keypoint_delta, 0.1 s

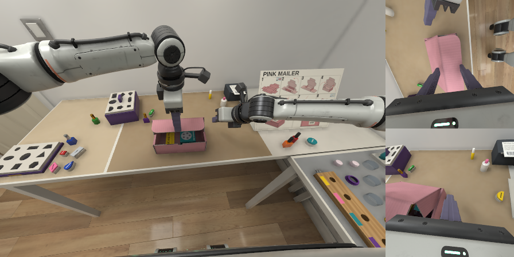R 104 408 437, -33 72 61, 95 24 22, 0. L -57 335 355, -2 98 17, 9 17 -98, 64. Base. Head -3 47. Camera 1323, 0 73 68, 100 0 0

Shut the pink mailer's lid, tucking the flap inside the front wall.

R509491543483511471481515471 L500501500500499501500499500 B500500500 E501500
